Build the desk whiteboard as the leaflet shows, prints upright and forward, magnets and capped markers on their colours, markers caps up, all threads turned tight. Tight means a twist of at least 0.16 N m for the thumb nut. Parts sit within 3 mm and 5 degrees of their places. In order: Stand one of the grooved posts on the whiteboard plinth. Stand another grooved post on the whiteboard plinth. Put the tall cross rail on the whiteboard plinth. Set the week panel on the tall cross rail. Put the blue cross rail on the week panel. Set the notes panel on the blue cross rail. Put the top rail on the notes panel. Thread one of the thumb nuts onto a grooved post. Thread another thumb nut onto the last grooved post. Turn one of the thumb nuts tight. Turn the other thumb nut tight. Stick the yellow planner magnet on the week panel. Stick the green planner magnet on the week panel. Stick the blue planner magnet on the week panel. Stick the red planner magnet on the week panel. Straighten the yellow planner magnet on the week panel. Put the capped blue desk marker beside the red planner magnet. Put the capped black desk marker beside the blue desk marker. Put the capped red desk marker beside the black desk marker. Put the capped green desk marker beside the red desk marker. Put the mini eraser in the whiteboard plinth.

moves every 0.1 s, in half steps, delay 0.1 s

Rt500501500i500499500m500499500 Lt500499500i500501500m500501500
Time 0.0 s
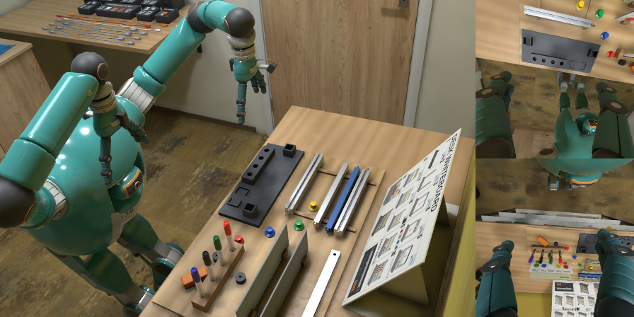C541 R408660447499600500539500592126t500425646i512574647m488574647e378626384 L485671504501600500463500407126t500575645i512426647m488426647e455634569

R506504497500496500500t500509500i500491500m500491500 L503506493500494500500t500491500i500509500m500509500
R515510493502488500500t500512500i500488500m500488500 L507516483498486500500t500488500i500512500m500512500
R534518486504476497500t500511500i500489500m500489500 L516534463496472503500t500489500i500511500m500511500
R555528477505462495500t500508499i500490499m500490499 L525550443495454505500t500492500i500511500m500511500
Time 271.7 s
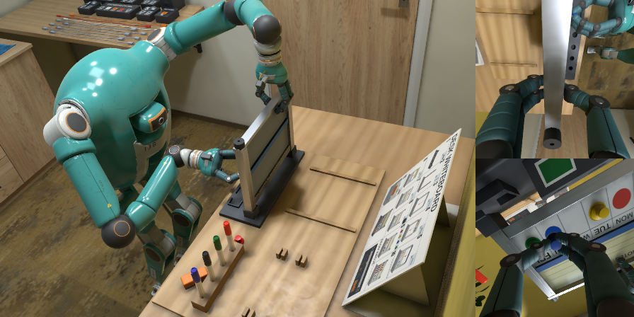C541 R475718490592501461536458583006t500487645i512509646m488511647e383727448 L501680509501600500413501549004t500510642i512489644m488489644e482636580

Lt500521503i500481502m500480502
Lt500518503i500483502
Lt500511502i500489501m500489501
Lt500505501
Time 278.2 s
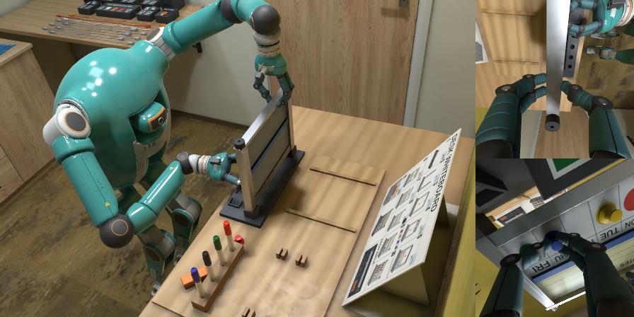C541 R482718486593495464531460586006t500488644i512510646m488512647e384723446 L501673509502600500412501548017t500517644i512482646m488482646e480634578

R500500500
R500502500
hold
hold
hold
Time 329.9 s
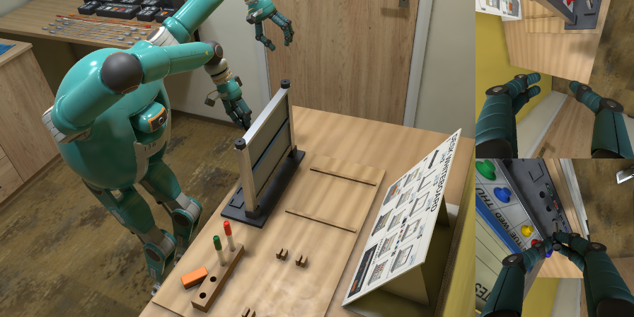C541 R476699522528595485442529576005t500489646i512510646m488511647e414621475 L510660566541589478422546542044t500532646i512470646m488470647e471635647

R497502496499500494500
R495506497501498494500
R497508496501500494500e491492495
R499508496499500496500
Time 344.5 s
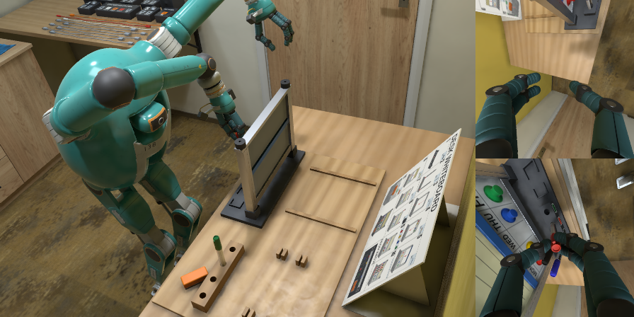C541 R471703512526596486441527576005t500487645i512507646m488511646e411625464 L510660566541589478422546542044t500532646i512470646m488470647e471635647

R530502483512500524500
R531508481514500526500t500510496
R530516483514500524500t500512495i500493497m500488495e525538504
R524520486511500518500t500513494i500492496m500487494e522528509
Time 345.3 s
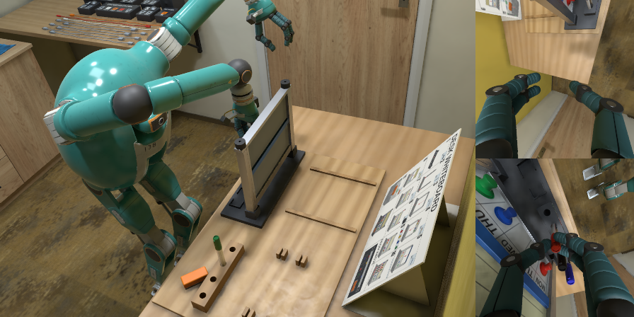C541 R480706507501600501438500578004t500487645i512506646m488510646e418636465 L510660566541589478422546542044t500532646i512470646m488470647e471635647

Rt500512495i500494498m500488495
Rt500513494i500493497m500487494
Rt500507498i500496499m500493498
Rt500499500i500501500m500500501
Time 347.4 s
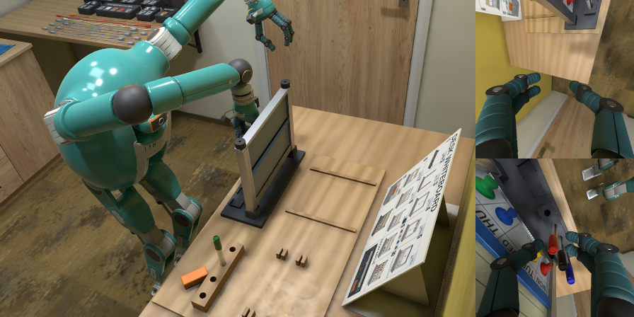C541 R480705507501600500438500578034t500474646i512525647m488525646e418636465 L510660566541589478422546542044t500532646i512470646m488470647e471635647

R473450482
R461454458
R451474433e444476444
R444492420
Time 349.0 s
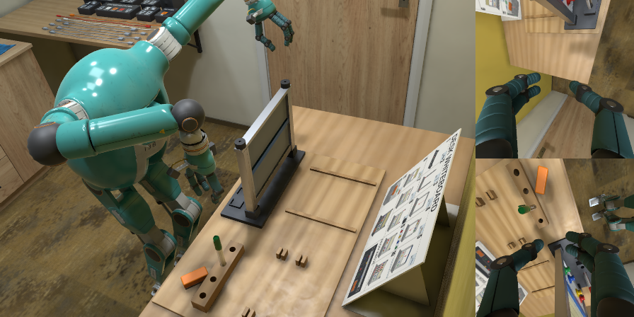C541 R453690436499600500436500577034t500474646i512525647m488525646e379635433 L510660566541589478422546542044t500532646i512470646m488470647e471635647

R507504404
R506526426e514514498
R506550463498498500500
R505556491
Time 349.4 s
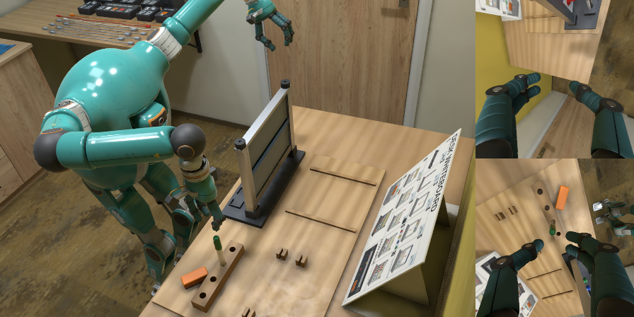C541 R455695420499600500435499576034t500474646i512525647m488525646e381639431 L510660566541589478422546542044t500532646i512470646m488470647e471635647

R502540500
R500522500
hold
hold
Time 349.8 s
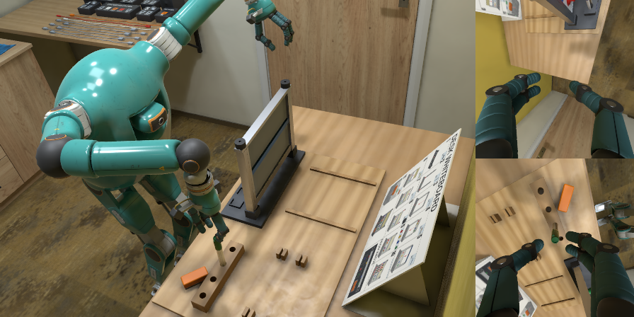C541 R455701420499600499435500576034t500474646i512525647m488525646e381641431 L510660566541589478422546542044t500532646i512470646m488470647e471635647

hold
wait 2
R500508502t500502500i500499500m500499500
R504516501t500507498i500495499m500495499
R504528501502500500500t500503500i500498500m500499500
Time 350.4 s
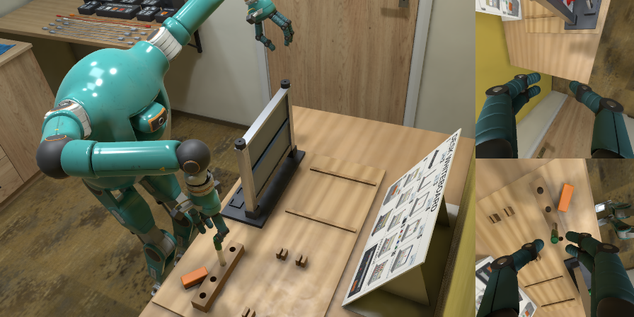C541 R455703420499600499435500576031t500476645i512524646m488524646e382642430 L510660566541589478422546542044t500532646i512470646m488470647e471635647

R504536501t500508498i500494499m500494499
R502530502t500501500i500499500m500499500
R502520502t500498501i500500501m500500501
Rt500496501i500502501
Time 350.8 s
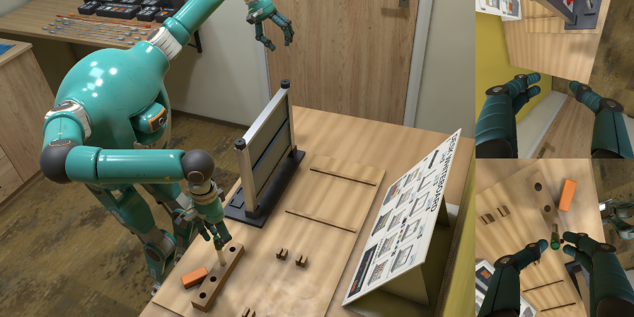C541 R456709420499600500435499576024t500480645i512521646m488521646e382645430 L510660566541589478422546542044t500532646i512470646m488470647e471635647

hold
hold
Rt500505500i500494500m500494500
Rt500505500
Rt500505500m500494500
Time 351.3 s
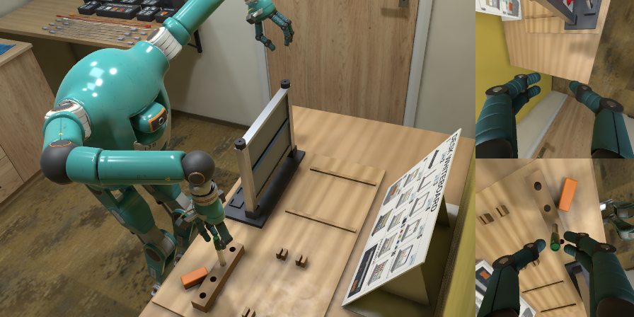C541 R456709420499600500435500576023t500479645i512520647m488520647e382645430 L510660566541589478422546542044t500532646i512470646m488470647e471635647

Rt500505500i500494499m500494499
Rt500505500i500494500m500494500
Rt500505500m500494500
Rt500505500i500495500m500495500
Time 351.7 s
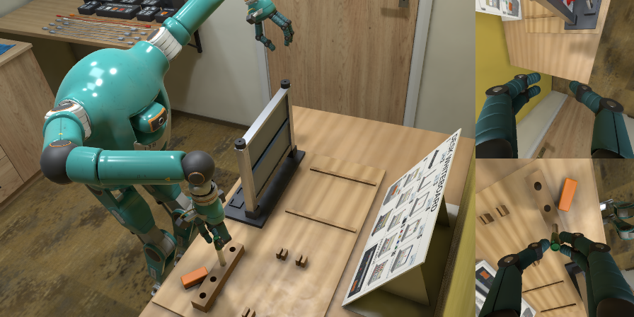C541 R456709420499600500435500576011t500485645i512513647m488513647e382645430 L510660566541589478422546542044t500532646i512470646m488470647e471635647

Rt500499500i500494500m500499500
Rt500499500i500494500
Rt500506497i500496498m500494497
Rt500513495i500495497m500491496
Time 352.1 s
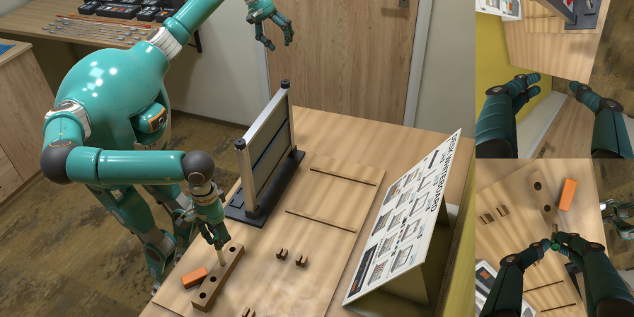C541 R456709420499600500435500576009t500485646i512508648m488512647e382645430 L510660566541589478422546542044t500532646i512470646m488470647e471635647

Ri500496497m500492497
Rt500512495i500494497m500492497
Rm500491497
Rt500510496i500493497
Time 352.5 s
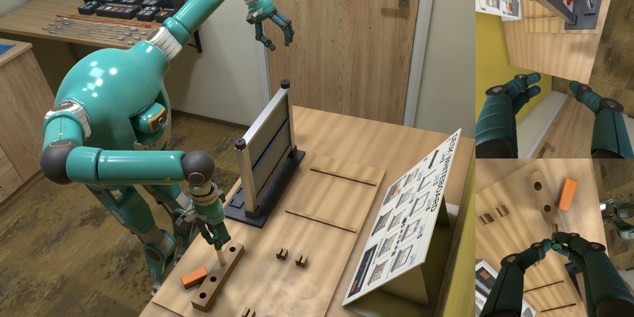C541 R456709420499600500435499576005t500488645i512509647m488511647e382645430 L510660566541589478422546542044t500532646i512470646m488470647e471635647

hold
hold
R500486500
R500468500
R501442508500502498500e495474509
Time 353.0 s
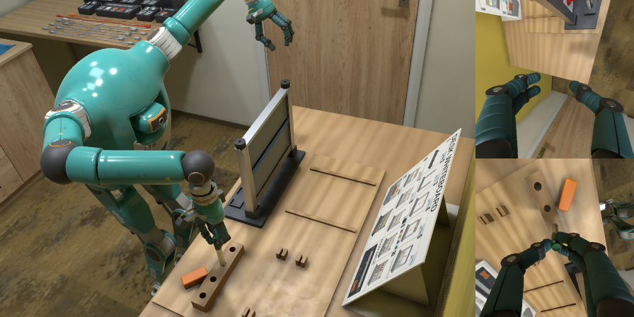C541 R456707420499600500435499576005t500488645i512509646m488511647e382644430 L510660566541589478422546542044t500532646i512470646m488470647e471635647

R502426524497502496500e492464511
R503438558495500493500e484460511
R504464586494500489500
R506470600494500487500
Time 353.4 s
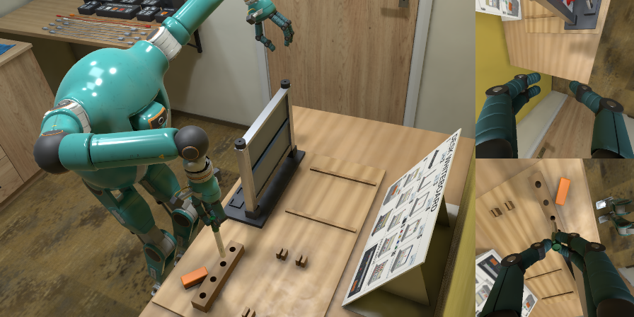C541 R456694429503600497436504576005t500488645i512509646m488511647e379636432 L510660566541589479422546542044t500532646i512470646m488469647e471635647

R503484605494502489500
R505492607494502491500e508478515
R505496609497500492500e515474520
R505496607497500492500
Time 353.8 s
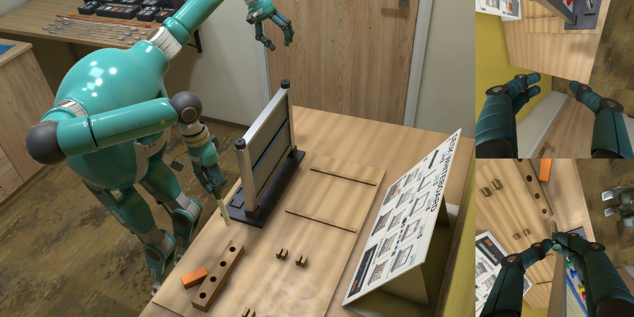C541 R458691452512599492437514577005t500488645i512509646m488511647e380631435 L510660566541589478422546542044t500532646i512470646m488469647e471635647

R507492604496500490500t500511496m500490496
R507492604494502489500t500510496
R509488606494502487500e537468541
R513488605494500487500e543464552
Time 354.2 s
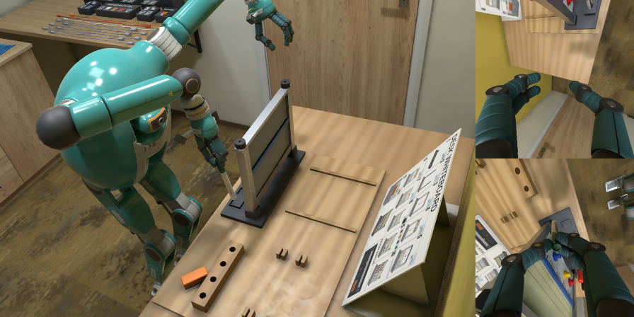C541 R459689475519597487439522576005t500488645i512509646m488511647e388625442 L510660566541589478422546542044t500532646i512470646m488469647e471635647

R515492603494500489500e547470555
R519508602494500489500e556480560
R523522592496502490500e556488560
R520540564499500494500
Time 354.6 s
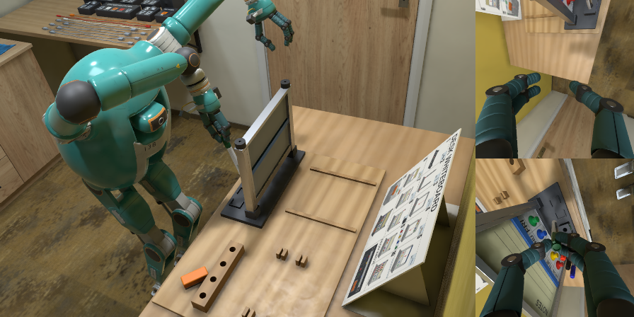C541 R463690498527594482442531575005t500488645i512509646m488511647e400620455 L510659566541589478422546542044t500532646i512470646m488469647e471635647

R517548530
R511538508500500498500
R506524499
R502510500
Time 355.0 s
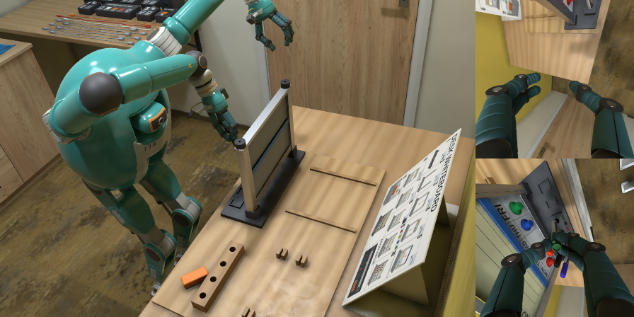C541 R467698504529594481443533575005t500488645i512509646m488511647e406624458 L511660566541589478422546542044t500532646i512470646m488469647e471635647

hold
hold
hold
hold
R500500498502498500500
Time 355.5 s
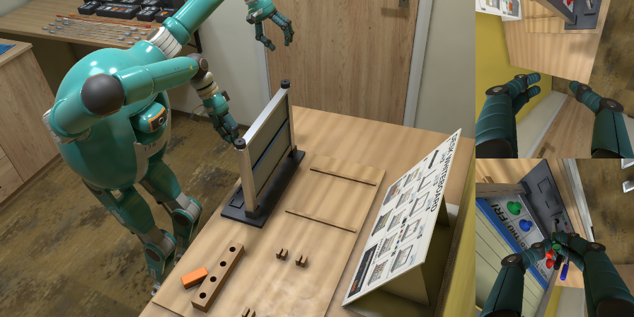C541 R467699504529594481443533575005t500488645i512509646m488511647e406624458 L510660566541589478422546542044t500532646i512470646m488469647e471635647

R497502494506498499500
R495504493508498499500
R497506494508498499500
R500508498506498499500
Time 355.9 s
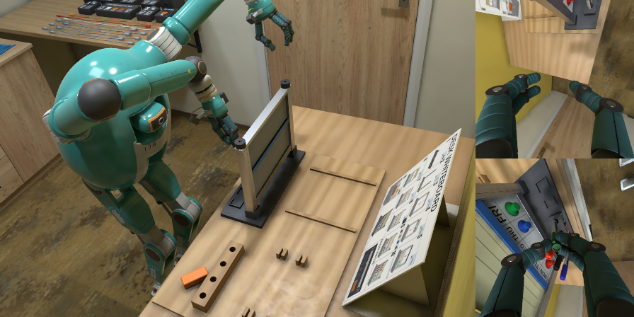C541 R466700503531594486442530576005t500488645i512509646m488511647e404625455 L510660566541589478422546542044t500532646i512470646m488469647e471635647

R500508498
R498508500
R496508503
R498506502500500502500
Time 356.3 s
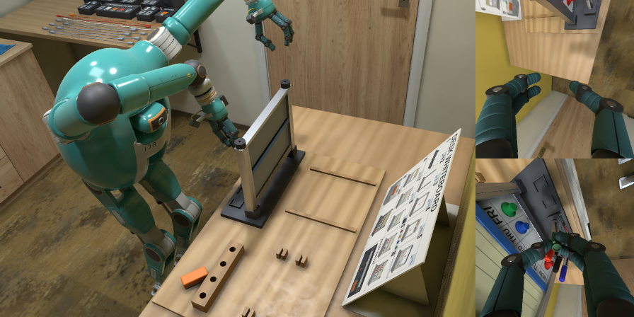C541 R466702503531594487442529576005t500488645i512509646m488511647e404626454 L510660566541589478422546542044t500532646i512470646m488469647e471635647

R500506500503500504500
R502504498503500506500
hold
hold
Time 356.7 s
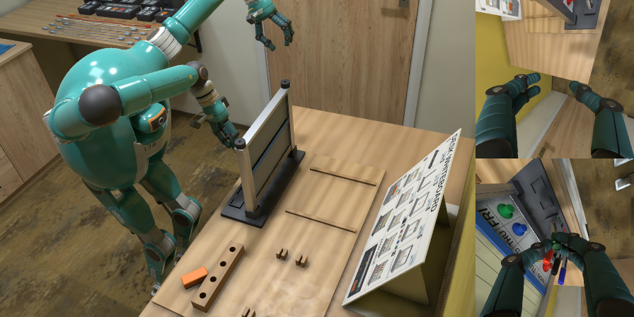C541 R466703503528595489441526576005t500488645i512509646m488511647e404627453 L511660566541589478422546542044t500532646i512470646m488469647e471635647

hold
R510500496503500506500
R519500491506500513500
R526502486509500521500e516520501
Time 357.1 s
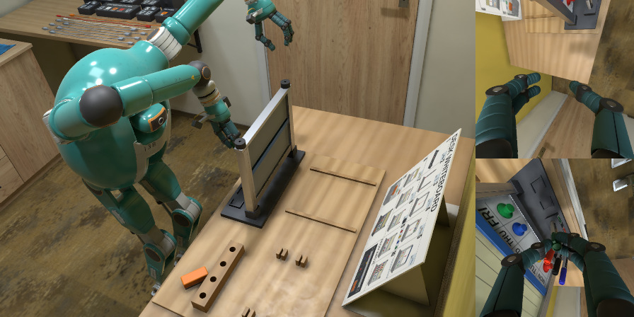C541 R467702502525596490440523577005t500488645i512509646m488511647e405628453 L510660566541589478422546542044t500532646i512470646m488469647e471635647

R532504483512500522500e521524505
R531512481514500524500t500511495i500492496m500489495e525530506
R528518483512500522500t500513494i500491496m500488495
R520520489508498515500t500514494i500490496m500487495
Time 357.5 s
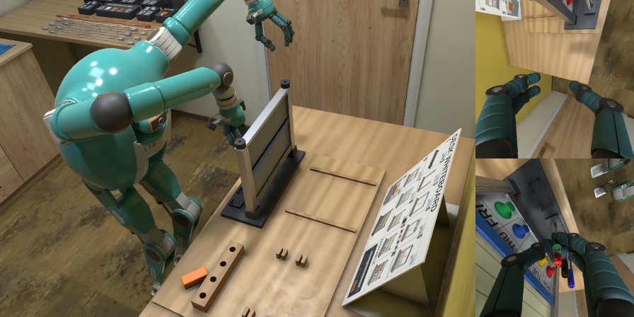C541 R474704499506600501437503578004t500488645i512509646m488510647e411635455 L510660566541589478422546542044t500532646i512470646m488469647e471635647

R513516494505500507500
R504508497501500504500t500509496i500494497m500491496
R500502500
Rt500511495i500493497m500489496
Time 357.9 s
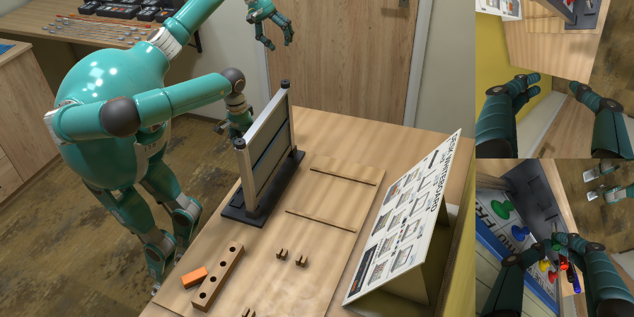C541 R476706498502600503437499578005t500488645i512509646m488510647e413638455 L510660566541589478422546542044t500532646i512470646m488469647e471635647

Rt500513494i500491496m500488495
Rt500510496i500493498m500491497
Rt500503499i500498499m500497499
Rt500499500i500501500m500501500
Rt500498500i500502500m500502500
Rt500497500i500503500m500503500
Rt500496500i500505500m500504500
Rt500487500i500515500m500513499
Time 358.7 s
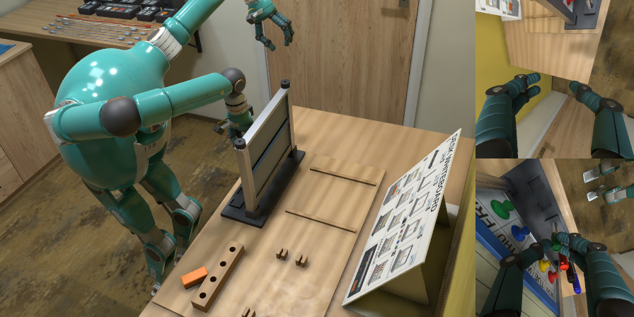C541 R476706498502600503437499578010t500485645i512511646m488513647e413638455 L510660566541589478422546542044t500532646i512470646m488469647e471635647

Rt500483500i500519500m500518499
Rm500515500
hold
Rm500503500
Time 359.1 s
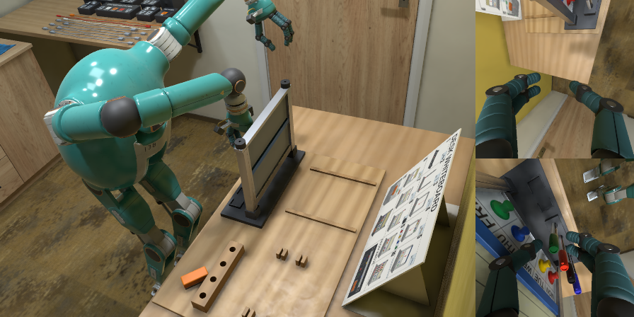C541 R476706498502600503437499578041t500470645i512528646m488528646e413638455 L510660566541589478422546542044t500532646i512470646m488469647e471635647

hold
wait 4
R500498500
R498486500
R492470499500502500500
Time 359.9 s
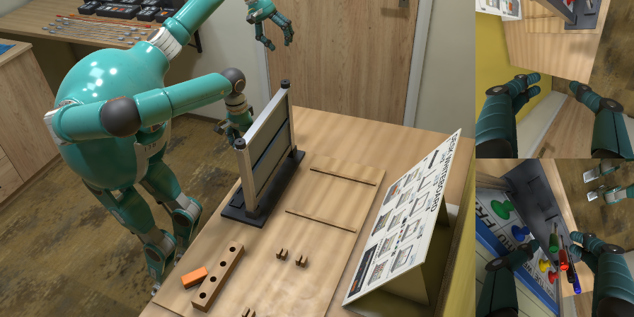C541 R476705498502600503437499578046t500468645i512531646m488531646e412637455 L510660566541589478422546542044t500532646i512470646m488469647e471635647

R481448493500508500500
R467436483498514502500e466462487
R454458453498514502500e450470468
R447490425498512502500e438492445
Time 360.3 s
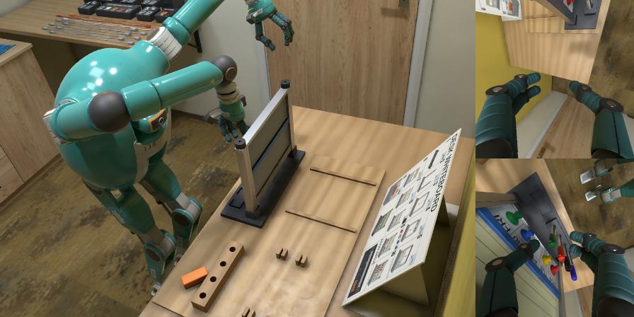C541 R469694493502600502444500583046t500468645i512531646m488531646e405630451 L510659566541589478422546542044t500532646i512470646m488469647e471635647

R445512412500510502500e435506440
R447512409500508502500e430504444
R449516411
R451518409498504502500
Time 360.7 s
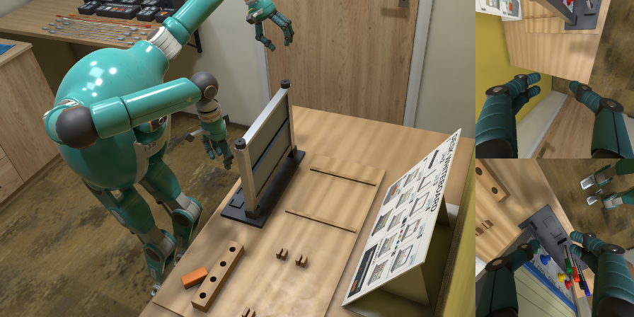C541 R457697473501600502449499586046t500468645i512531646m488531646e389632439 L510660566541589478422546542044t500532646i512470646m488469647e471635647

R454518406498506500500
R456520406498506500500e438514468
R460522405498506502500e443514473
R466524404498508502500e447518476
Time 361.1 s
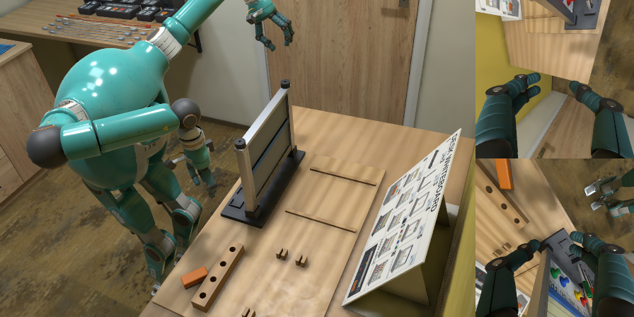C541 R447701453500600501453499588046t500468645i512531646m488531646e375637430 L510660566541589478422546542044t500532646i512470646m488470647e471635647

R470528406498508502500e458520480
R469536408498508502500e463524482
R467536410498508500500e459520484
R465544410498506500500e468520487
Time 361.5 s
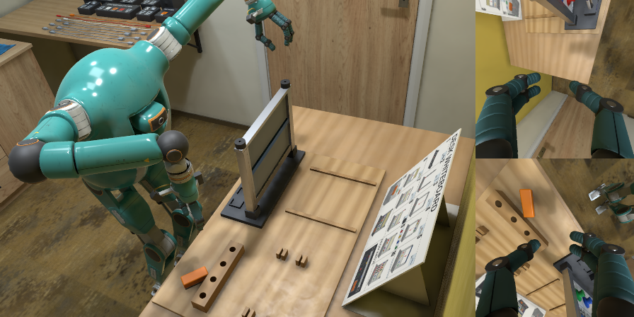C541 R441707434500600501457499590046t500468645i512531646m488531646e368640427 L511659566541589478422546542044t500532646i512470646m488469647e471635647

R468548416498506500500
R471552422498506500500
R477560443
R486562466500502500500
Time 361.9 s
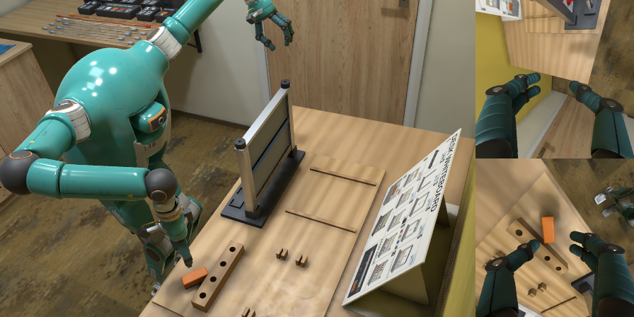C541 R433721416499600500461500592046t500468645i512531646m488531646e361647424 L510660566541589478422546542044t500532646i512470646m488469647e471635647

R493548485
R499530496
R500514500
R500504500
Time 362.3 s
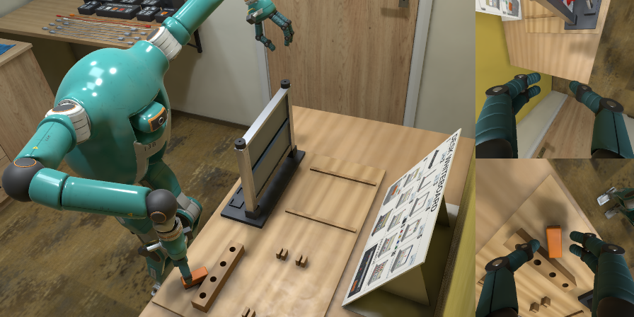C541 R432728413500600500462500593046t500468645i512531646m488531646e361649423 L510660566541589478422546542044t500532646i512470646m488469647e471635647

hold
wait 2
R504506501t500502500i500499500m500499500
R509516503t500507499i500496500m500495500
R509532503500498502500t500502500i500499500m500499500
